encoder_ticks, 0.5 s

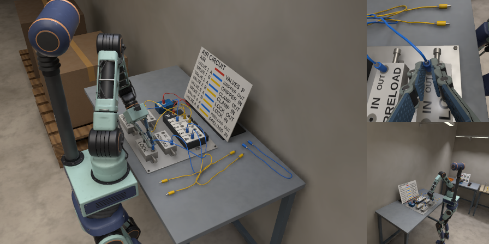R joints -60 39 1 116 -31 66 159, 278 179 81, 14 -70 -70, -97 -25 6, 13. Torso joints 413. Base. Camera -199 -984 1161, 39 69 -61, 88 -48 1
1368,2488,2061,3373,1696,2803,3854,13,413,0,0,2048

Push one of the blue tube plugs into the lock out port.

1366,2491,2063,3369,1699,2801,3854,0,413,0,0,2048
